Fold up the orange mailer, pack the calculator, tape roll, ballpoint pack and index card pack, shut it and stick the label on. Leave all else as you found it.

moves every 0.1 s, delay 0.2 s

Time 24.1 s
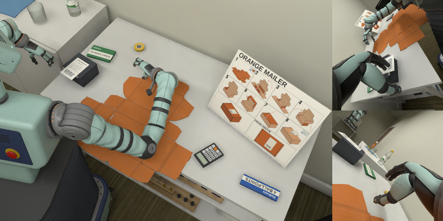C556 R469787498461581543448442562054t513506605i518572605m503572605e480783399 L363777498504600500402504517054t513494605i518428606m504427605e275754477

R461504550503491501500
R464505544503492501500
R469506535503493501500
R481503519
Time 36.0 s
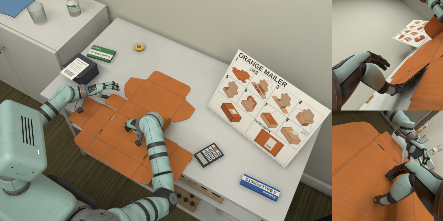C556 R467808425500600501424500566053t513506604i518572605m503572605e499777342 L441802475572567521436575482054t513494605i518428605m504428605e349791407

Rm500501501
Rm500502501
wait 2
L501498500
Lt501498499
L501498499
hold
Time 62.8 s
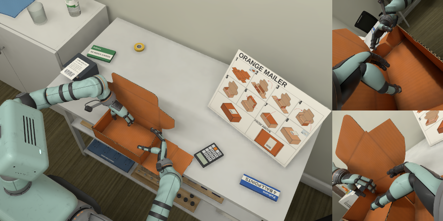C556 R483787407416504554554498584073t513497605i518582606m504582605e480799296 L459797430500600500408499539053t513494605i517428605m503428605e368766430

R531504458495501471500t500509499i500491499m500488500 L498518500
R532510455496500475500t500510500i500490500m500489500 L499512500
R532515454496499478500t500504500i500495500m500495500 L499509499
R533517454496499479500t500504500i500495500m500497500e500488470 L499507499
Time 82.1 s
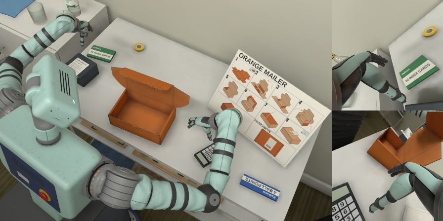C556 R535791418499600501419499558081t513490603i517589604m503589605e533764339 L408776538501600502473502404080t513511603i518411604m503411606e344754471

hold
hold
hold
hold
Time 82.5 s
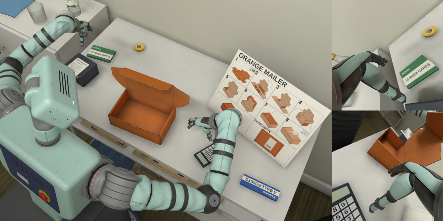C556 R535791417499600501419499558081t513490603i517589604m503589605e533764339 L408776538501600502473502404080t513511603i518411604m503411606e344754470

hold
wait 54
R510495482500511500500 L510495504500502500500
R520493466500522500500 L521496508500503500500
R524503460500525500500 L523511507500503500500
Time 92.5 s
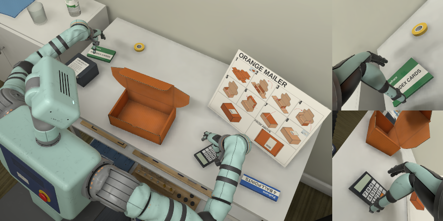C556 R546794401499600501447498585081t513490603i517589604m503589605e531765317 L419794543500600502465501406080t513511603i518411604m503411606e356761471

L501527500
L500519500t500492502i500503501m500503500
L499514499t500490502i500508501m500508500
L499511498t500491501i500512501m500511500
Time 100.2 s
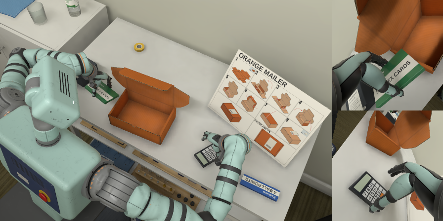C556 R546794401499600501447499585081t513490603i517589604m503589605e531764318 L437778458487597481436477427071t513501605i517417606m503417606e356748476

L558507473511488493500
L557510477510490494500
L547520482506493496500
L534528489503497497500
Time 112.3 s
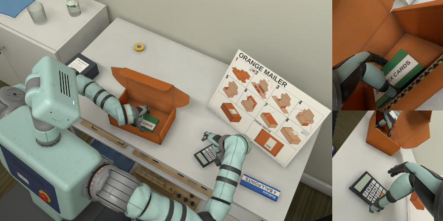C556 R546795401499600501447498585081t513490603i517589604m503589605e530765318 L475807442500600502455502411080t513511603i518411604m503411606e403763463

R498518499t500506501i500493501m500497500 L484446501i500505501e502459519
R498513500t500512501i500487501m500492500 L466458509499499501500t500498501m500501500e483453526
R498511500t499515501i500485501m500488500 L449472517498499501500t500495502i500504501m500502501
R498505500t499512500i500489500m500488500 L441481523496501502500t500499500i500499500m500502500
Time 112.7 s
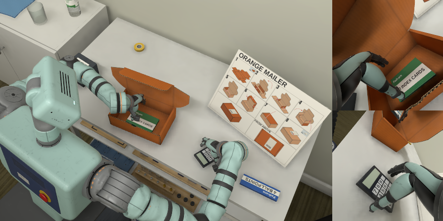C556 R545806401499600502447498585081t513493604i517586605m503588605e527771318 L470785443501600502455502411078t513506604i518417605m503415605e404751469

Rt499500500i500499500m500497500 L440486526495504504500i500499500
Rt501506501i500496501m500502500 L442488529493506505500e422502507
Rt501513501i500492501m500501500 L444489532491508506500t500501500e418508496
Rt501518500i500488500m500498500 L446490536490509506500e418502488
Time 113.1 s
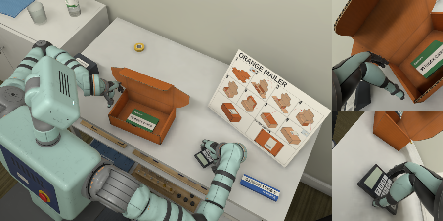C556 R545809401499600501447498585066t512499604i517577605m503578605e525773319 L445778453498600495451495413076t513505604i518417605m503417605e380740479

Ri500488500 L447491539491510506500t500501499e424491481
Rt501517500i500486500m500495500 L449491541492509506500e435485478
L452490543493507505500e449482478
R499499499 L455491545496504504500e460482479
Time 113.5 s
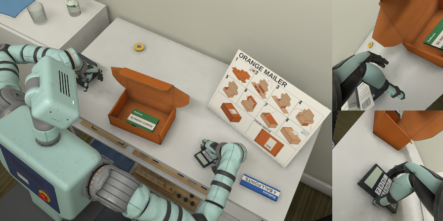C556 R545809401499600501447498585063t513502605i518577605m503579605e525773319 L419773471487597480440477424076t513505604i518416605m503417605e337738472

Rm500496500 L457490547499500502500e470484481
L460490549503494500500e476488483
L464490551508489498500e482493486
L468489554511485497500e488498490
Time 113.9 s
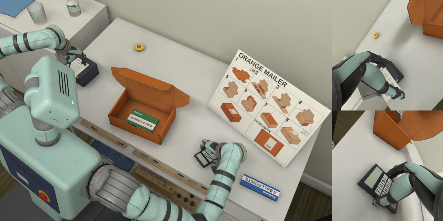C556 R545809401499600501447498585063t513502605i518577605m503578605e525773318 L401769492486596477441473424076t513505604i518416605m503417605e322731463

L472489555513483496500e495505495
L477489557514482495500
L483489557513483495500
Rt502517500i499486500 L490490553510487497500
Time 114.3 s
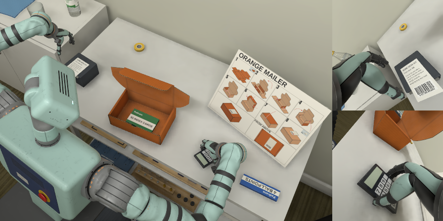C556 R545809401499600501447498585063t513502605i518577605m503578605e525773319 L388765517497600492460491409076t513505604i518416605m503417605e319732460

L496492545507492499500
L500495525504496500500
L502497507
hold
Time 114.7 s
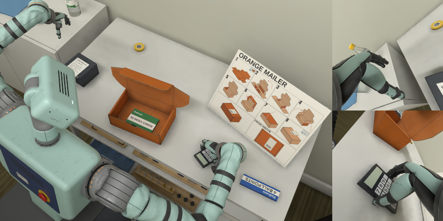C556 R545809401499600501447498585063t513502605i518577605m503578605e525773319 L385762536500600500472501404076t513505604i518416605m503417605e324735464

hold
hold
hold
hold
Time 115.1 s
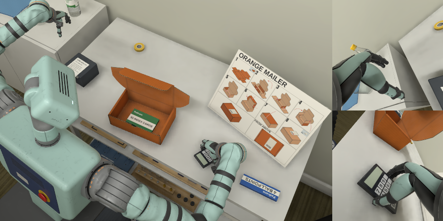C556 R545809401499600501447498585063t513502605i517577605m503578605e525773318 L386762537500600502473502404076t513505604i518416605m503417605e326736465

R501499499
hold
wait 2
R499488499
R497475499500501500500
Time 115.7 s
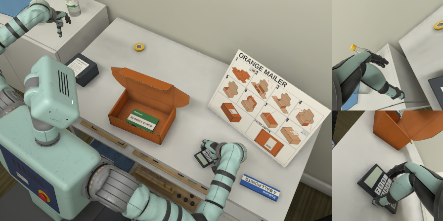C556 R545809401499600501447498585063t514502605i517577605m503578605e525773319 L386762537500600502473502404076t513505604i518416605m503417605e326736465

R485463500500508500500e506489490
R469455501500515500500e504488484
R457456506501518500500e505487488
R451462512501519501500e506488498
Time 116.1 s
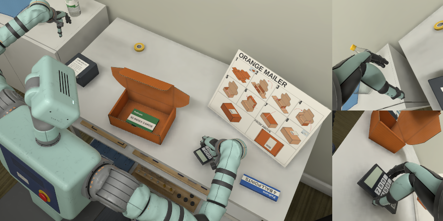C556 R543799401500600501452499587063t514502605i517577605m503578605e527769316 L386762537500600502473502404076t513505604i518416605m503417605e326736465

R448468519500519501500e510490513 L500499499
R448473525500519501500e513491529
R448479530501519501500e513495544
R448483534501519501500e509498559
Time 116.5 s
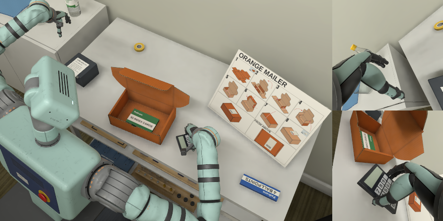C556 R522783406501600501478499598063t514502605i517577605m503578605e530763315 L386761537500600502473502404076t513505604i518416605m503417605e326736465

R449489537501520501500e502500571
R450494539501520501500e493502577
R451502540501519500500e482505576
R454510540501518500500e473508570
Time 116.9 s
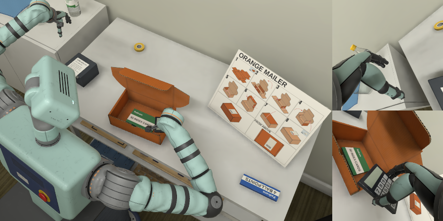C556 R500777421500600501508499600063t514502605i517577605m503578605e534762339 L386762537500600502473502404076t513505604i518416605m503417605e326736465

R460521535501517500500
R467530528501515500500
R481535515501509500500
R494538503
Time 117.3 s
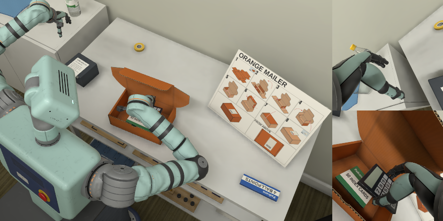C556 R480782438501600501536499593063t514502605i517577605m503578605e524765369 L386762537500600502473502404076t513505604i518416605m503417605e326736465

R500534498
R501528498
R501521499
R500513499t500513500i500490500m500498500
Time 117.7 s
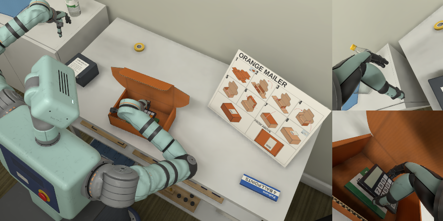C556 R475798443501600501543499590063t514502605i517577605m503578605e517773370 L386762537500600502473502404076t513505604i518416605m503417605e326736465

R500505498t500504500i500497500m500499500
Rt500499500i500501500m500501500
Rt500499500i500501500m500501500
Rt500498500i500502500m500502500
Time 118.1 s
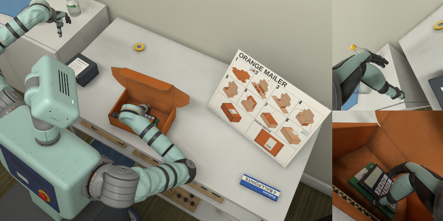C556 R476805443501600501543498590064t513501605i518577605m503578605e516775368 L386762537500600502473502404076t513505604i518416605m503417605e326736465

Rt500498500i500502500m500503500
Rt500495500i500507500m500506500
Rt500495500
hold
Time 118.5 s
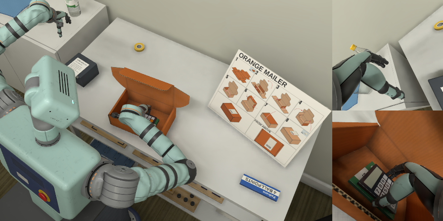C556 R476805442501600501543498590069t513499605i518580605m503580605e517775367 L386762537500600502473502404076t513505604i518416605m503417605e326736465

hold
Rt499499500
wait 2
R500478498
R501458496t500503500i500496500m500498500e505486511
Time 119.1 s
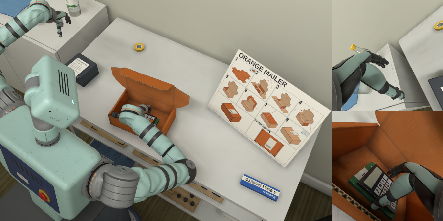C556 R476805442501600501543498590080t513493604i518586605m503585605e517775367 L386762537500600502473502404076t513505604i518416605m503417605e326736465

R508452490t500505500i500494500m500495500e511481507
R518454483t500505500i500494500
R533467474i500499500m501500500
R546481467500501500500t500505501i500496501m500499500
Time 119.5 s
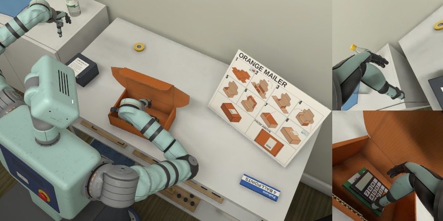C556 R478788440501600502543498590072t513497605i518581605m503582605e521768369 L386762537500600502473502404076t513505604i518416605m503417605e326736465

R552489463t500501500i500499500m500498500
R553493463t500504501i500496501m500498500
R553496464t500510500i500493500m500496500e515488436
R554497464499501500500t500515500i500490500m500495500e508488436
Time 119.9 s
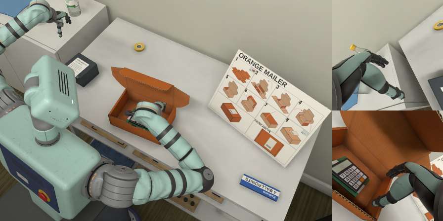C556 R498781426500600502544498590066t513500605i518578606m503580605e534762346 L386762537500600502473502404076t513505604i518416605m503417605e326736465

R554498464t500512500i500493500m500496500
R554500464500501499500t500492499i500507500m500501500
R553502465500501499500m500503500e493484447
R553502465i500508499e489488455
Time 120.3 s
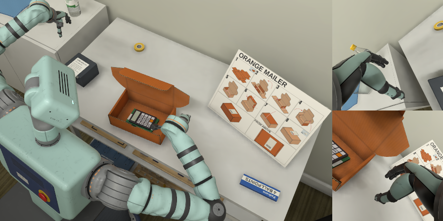C556 R522780410500600502544499590047t513513605i518570606m503576605e535754317 L386762537500600502473502404076t513505604i518416605m503417605e326736465

R553503465500501499500e487491462
R553504465e487495469
R553506466499501499500e489499478
R553507466499502499500t500499500e490502484
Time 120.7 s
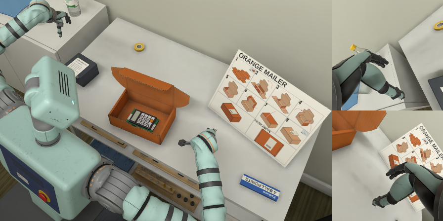C556 R542781397500600502545498589065t513501604i518579605m503579605e531750302 L386762537500600502473502404076t513505604i518416605m503417605e326736465

R553508466e492505491
R552510466e496507498
R552512467e499508503
R551513469e502508508
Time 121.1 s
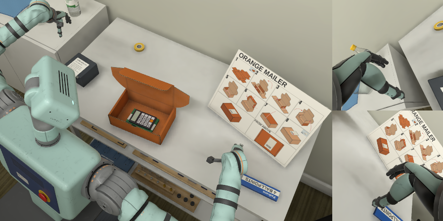C556 R566784382501600502546498589067t513500604i518579605m503579605e526751294 L386762537500600502473502404076t513505604i518416605m503417605e326736465

R544516473499501500500e503510512
R534518478
R518512488500501499500
R504504497
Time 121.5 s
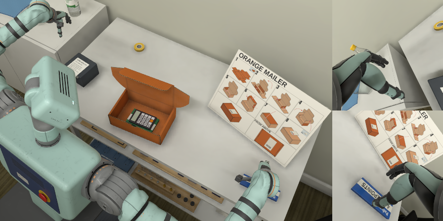C556 R588791369500600502547498588067t513499604i518579605m503579605e527754296 L386762537500600502473502404076t513505604i518416605m503417605e326736465

R499500500
hold
R498501501
R495514502
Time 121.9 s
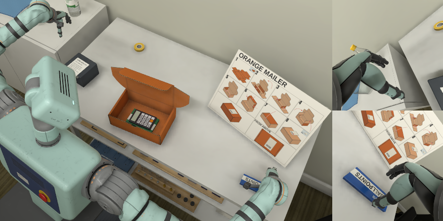C556 R594794365501600502548498588067t513499604i518579605m503579605e527756298 L386761537500600502473502404076t513505604i518416605m503417605e326736465

R493527502
R495527501
R497519500t500503500i500496500m500497500
R498514500t500509500i500490500m500492500
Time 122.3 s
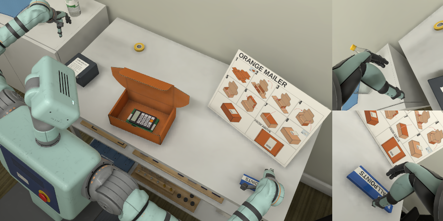C556 R592801366501600502548498588067t513499604i518579605m503579605e525760298 L386762537500600502473502404076t513505604i518416605m503417605e326736465

R499511500t500513500i500487500m500488500
R499505500t500512500i500487500m500488500
Rt500511500i500490500m500488500
Rt500505500i500495500m500495500
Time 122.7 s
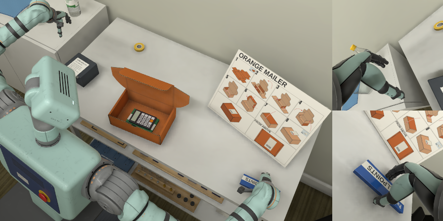C556 R592808366501600502548498588053t513506604i518571605m503572605e524764300 L386762537500600502473502404076t513505604i518416605m503417605e326736465

Rt500499500i501500500m500500499
Rt501506499i500497499m500499499
Rt501513499i500493499m500496499
Rt501518497i499490498m500495499
Rm500495499
Rt501517497i499488498m500493499
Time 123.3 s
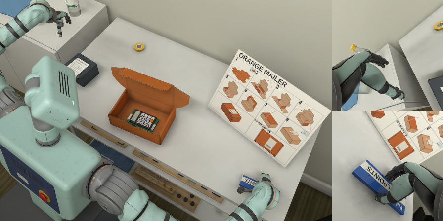C556 R591809366501600502548498588042t513511604i518564605m503565605e524764300 L386762537500600502473502404076t513505604i518416605m503417605e326736465

Ri500488498
R500497499
R500488499
R496476501
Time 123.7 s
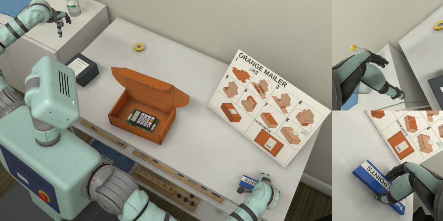C556 R591809366501600502548498588040t513512604i518564605m503564605e524764300 L386762537500600502473502404076t513505604i518416605m503417605e326736465

R481467511
R464463521
R454465528500499500500e502484491
R450470530e503487496
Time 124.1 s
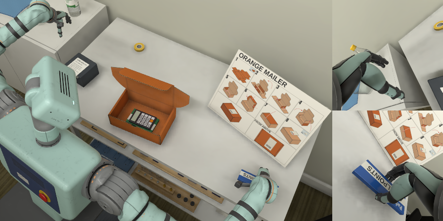C556 R586798370501600502548498588040t513512604i518564605m503564605e525759297 L386761537500600502473502404076t513505604i518416605m503417605e326736465

R448474531500499501500e506488502
R447477532e509488506
R447479533501499501500e512489512
R446481534501498501500e515490520
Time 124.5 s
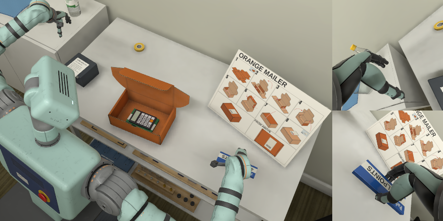C556 R564786383502600501547498588040t513512604i518564605m503564605e526753294 L386762537500600502473502404076t513505604i518416605m503417605e326736465

R446482534e517493528
R445484534500499501500e518497536
R445487534e517503545
R445489535501499501500e514509553
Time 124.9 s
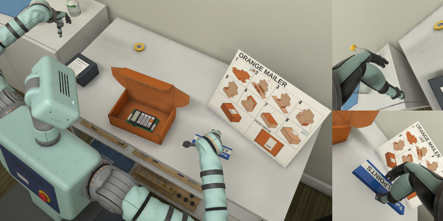C556 R541779398502600501546498589040t513512604i518564605m503564605e532748302 L386762537500600502473502404076t513505604i518416605m503417605e326736465

R444492536e510512561
R445494535e504513567
R445497535500498501500e498514569
R445501535e490513570
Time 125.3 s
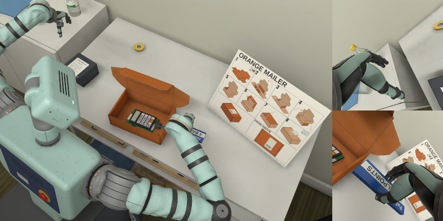C556 R517775414501600501545498589040t513512604i518564605m503564605e538751324 L386762537500600502473502404076t513505604i518416605m503417605e326736465

R446505536e483513567
R447509535501499500500e476513562
R448516534e470517554
R453522531501499501500
